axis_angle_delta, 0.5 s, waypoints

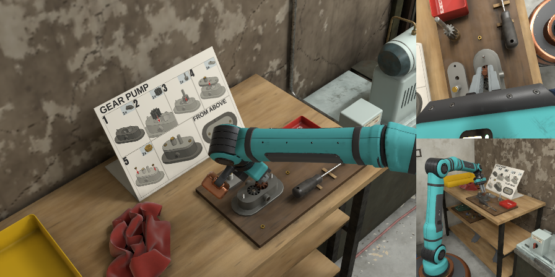R 699 0 92, -17 -47 -87, -95 32 1, 11. Camera 241 895 1190, 42 -60 -69, -85 -52 -7

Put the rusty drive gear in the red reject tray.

position: -0.5 -2.7 8.1; rotation: 0.52 -0.30 -0.80 12.8; gripper: 0.0
